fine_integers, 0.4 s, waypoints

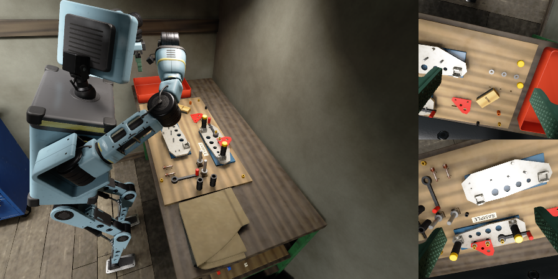R 427 72 394, 0 0 -100, 0 100 0, 110. L 312 361 394, 0 0 -100, 0 100 0, 110. Base. Camera 245 -818 903, 31 68 -67, 94 -34 9
42711,7246,39367,-11,31399,27,11000,31245,36089,39352,6,31388,-25,11000,0,0,0

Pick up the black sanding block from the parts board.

42638,7131,39405,12,31408,10,11000,31219,36032,39449,1,31402,2,11000,5875,4615,132
